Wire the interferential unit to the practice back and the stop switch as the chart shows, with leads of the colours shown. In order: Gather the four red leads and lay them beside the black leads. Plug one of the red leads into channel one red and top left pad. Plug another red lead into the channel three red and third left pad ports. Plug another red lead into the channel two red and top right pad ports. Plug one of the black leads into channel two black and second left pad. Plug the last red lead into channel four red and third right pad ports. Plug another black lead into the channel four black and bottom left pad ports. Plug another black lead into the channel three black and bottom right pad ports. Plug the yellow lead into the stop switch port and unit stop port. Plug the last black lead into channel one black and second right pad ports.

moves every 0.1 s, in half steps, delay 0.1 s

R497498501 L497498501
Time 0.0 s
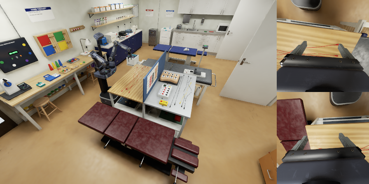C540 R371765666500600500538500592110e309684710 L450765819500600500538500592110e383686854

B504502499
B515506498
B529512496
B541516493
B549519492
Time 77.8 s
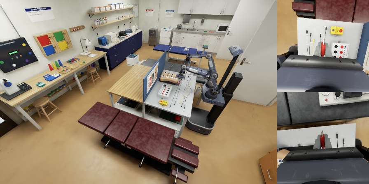C540 R727766761515594531590500457012e787697704 L634735563486594469410500543011e717695557

hold
hold
hold
hold
hold
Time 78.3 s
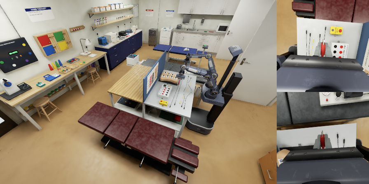C540 R727766761514594531590500457012e786697705 L633735563485594469410500543011e715695557

hold
hold
hold
hold
hold
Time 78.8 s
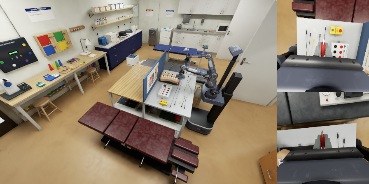C540 R727766761514594531590500457012e786697705 L633735563485594469410500543011e715695557

hold
hold
hold
hold
hold
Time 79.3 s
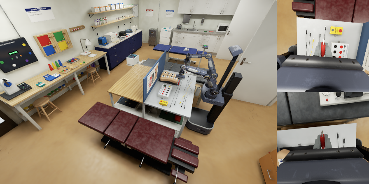C540 R727766761514594531590500457012e786697705 L633735563485594469410500543011e715695557

R504510489 L502524486
R503524476 L503552472
R502536467 L501574458
R504544461 L501588452
R503548457 L502598448
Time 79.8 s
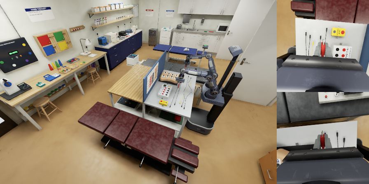C540 R727773756515594531590500457012e786696704 L633748557486594469410500543011e717695553

R503548457 L501596450
R505548459 L499598449
R505548459 L499598449
R503548459 L502596448
R503548459 L501594450
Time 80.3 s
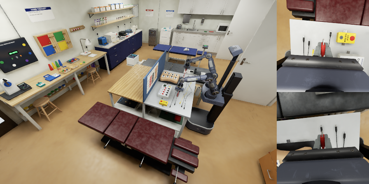C540 R727786745514594531590500457012e785695703 L632776543486594469410500543011e715697547

R505550464 L501596452
R505556470 L501598456
R503572476 L500602466
R503588484 L500602479
R504588493 L501592490
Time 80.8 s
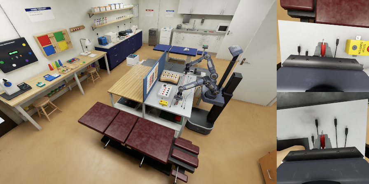C540 R728804736515594531590500457012e780698703 L632804531486594469409500543011e708706543

R504574501 L501574496
R504550501 L503548499
R503526499 L502524501
R503508499 L502508501
R503504499498500499510 L502502501500500500510
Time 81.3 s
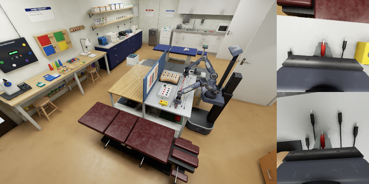C540 R728819736514594531590500457012e772705706 L632819530485594469410500543011e701714543

R502502501498500499503 L502500501500500500503
R503500499
R501492498 L503490503
R501482496 L505482504
R501482496 L503482503
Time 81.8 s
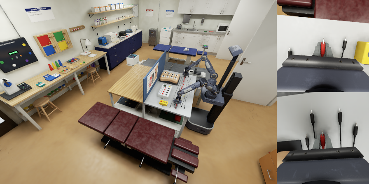C540 R728818736515594531590500457015e772706706 L632818531485594469410500543014e701714543

hold
hold
R500498500500500500486 L502498501500500500486
R502498501
hold
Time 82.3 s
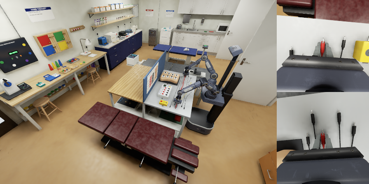C540 R728816735515594531590500457015e773704706 L632816531486594469410500543014e702712544

hold
hold
hold
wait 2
R504480501 L504478501
R507456504 L507454504
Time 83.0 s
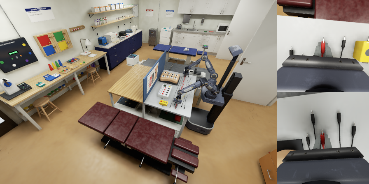C540 R728816735515594531590500457012e773704706 L632816531485594469410500543011e702712544

R515430511 L515428511
R527420521 L529420522
R549444539 L548442540
R562486549 L561484553
R546540540 L544538539
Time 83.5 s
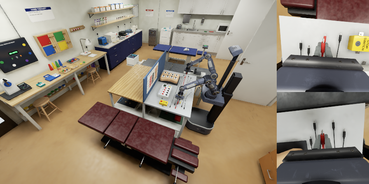C540 R734801740515594531590500457012e784697704 L638801537485594469410500543011e711702544

R524576522 L522576517
R508578507 L508580502
R504558501 L503560497
R504534501 L503534499
R503516499 L504516499
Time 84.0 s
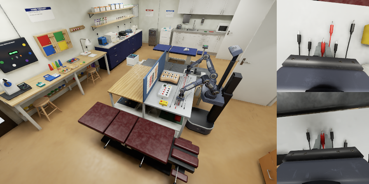C540 R740816746515594531590500457012e781702709 L644816542486594469410500543011e707705548

R503506499 L502506501
R501502498500500500510 L502502501500500500510
R500500500500500500503 L502500501500500500503
L502498501
R501490498 L504490501
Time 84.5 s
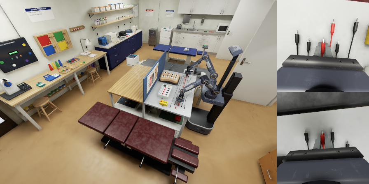C540 R740819746515594531590500457014e779704709 L644819542486594469409500543012e705707548

R501482496 L503482503
R501484496 L503484503
R501492498 L502490501
hold
R503498499
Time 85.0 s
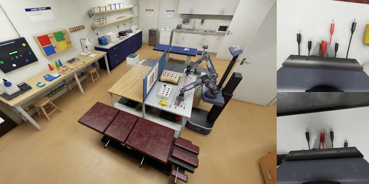C540 R740816746515594531590500457015e780702709 L645816542486594469410500543021e707705548

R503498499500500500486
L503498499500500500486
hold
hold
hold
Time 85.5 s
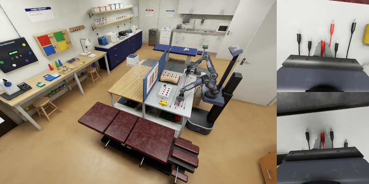C540 R740816746515594531590500457012e780702709 L645816542486594469410500543011e707705548

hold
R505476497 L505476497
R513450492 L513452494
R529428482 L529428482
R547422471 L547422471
